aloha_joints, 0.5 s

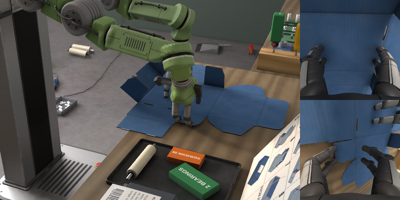R joints 8 30 31 23 64 -107 -64, 628 -146 792, 1 50 -87, 2 87 50, 61, tips 18 -39 147, 18 37 146, -18 37 147, -18 -42 147. L joints -18 2 56 34 37 -112 -36, 532 47 765, 1 0 -100, 3 100 0, 126, tips 19 74 147, 18 -74 147, -18 -74 147, -18 73 146. Torso joints 680. Base. Camera 933 -1233 1409, -33 82 -46, 93 38 1
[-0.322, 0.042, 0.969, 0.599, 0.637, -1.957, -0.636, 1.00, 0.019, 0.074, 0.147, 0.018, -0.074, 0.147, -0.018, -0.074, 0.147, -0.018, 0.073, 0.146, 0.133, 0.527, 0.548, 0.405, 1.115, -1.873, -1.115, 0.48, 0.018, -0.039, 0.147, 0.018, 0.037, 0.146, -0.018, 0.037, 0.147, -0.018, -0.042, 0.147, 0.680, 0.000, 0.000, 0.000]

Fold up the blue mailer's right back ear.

[-0.326, 0.057, 0.930, 0.587, 0.609, -1.925, -0.640, 0.93, 0.019, 0.065, 0.150, 0.018, -0.058, 0.152, -0.018, -0.069, 0.149, -0.018, 0.070, 0.148, 0.108, 0.482, 0.671, 0.407, 1.165, -1.958, -1.012, 0.47, 0.018, -0.037, 0.147, 0.018, 0.038, 0.146, -0.018, 0.038, 0.147, -0.018, -0.033, 0.146, 0.679, 0.000, 0.000, 0.000]
